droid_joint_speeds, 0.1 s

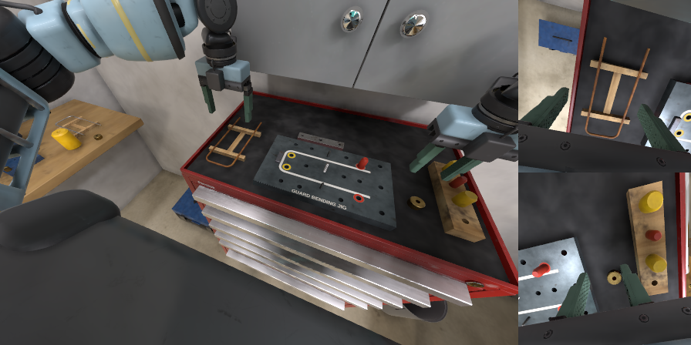R joints 138 42 -100 99 103 -90 57, 523 -213 78, 6 0 -100, -2 -100 0, 46. L joints 135 43 -96 90 103 -96 46, 547 256 87, 0 0 -100, -2 -100 0, 100. Torso joints 403. Base. Camera 186 28 343, 59 23 -77, 37 -93 0

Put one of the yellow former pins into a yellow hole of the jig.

[0.15, 0.47, -0.19, 0.02, 0.10, -0.14, -0.46, 0.59, 0.00, 0.00, 0.00, 0.00, 0.00, 0.00, 0.00, 0.09, 0.002, 0.000, 0.000, 0.00]
